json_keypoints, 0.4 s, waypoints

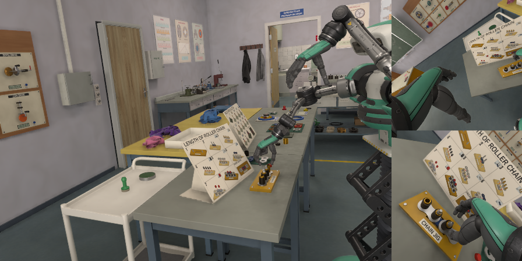R 520 -71 89, 1 0 -100, 100 1 1, 40, tips 15 20 124, 24 74 125, 6 75 125, -10 41 59, -22 41 53. L 387 279 487, 0 0 -100, -100 0 0, 96, tips 15 12 123, 21 -106 124, 4 -106 125, -13 -107 122, -28 -104 102. Base. Camera 582 1341 584, 18 -96 -22, -98 -17 -9
{"right": {"points": [518.7, -70.7, 208.6, 490.0, -71.1, 88.3, 549.8, -70.8, 88.9], "thumb": [14.6, 19.5, 124.3], "index": [23.8, 74.1, 125.1], "middle": [6.0, 74.6, 125.4], "ring": [-9.8, 41.5, 59.2], "little": [-22.0, 40.7, 53.4]}, "left": {"points": [386.5, 278.8, 607.1, 328.5, 279.2, 487.0, 444.5, 279.2, 487.1], "thumb": [15.0, 12.0, 123.1], "index": [21.1, -105.7, 124.2], "middle": [4.0, -106.2, 125.3], "ring": [-12.5, -106.9, 121.5], "little": [-28.1, -104.4, 102.2]}, "base": [0.0, 0.0, 0.000]}

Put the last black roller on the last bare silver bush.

{"right": {"points": [553.7, -216.4, 235.0, 523.7, -212.2, 114.7, 585.6, -220.5, 115.2], "thumb": [14.6, 18.2, 124.3], "index": [23.8, 76.0, 125.1], "middle": [5.9, 75.4, 125.4], "ring": [-9.8, 40.2, 65.5], "little": [-21.6, 39.7, 58.3]}, "left": {"points": [386.4, 278.7, 607.1, 328.5, 279.2, 487.1, 444.5, 279.2, 487.2]}, "base": [-0.1, 0.0, 0.000]}
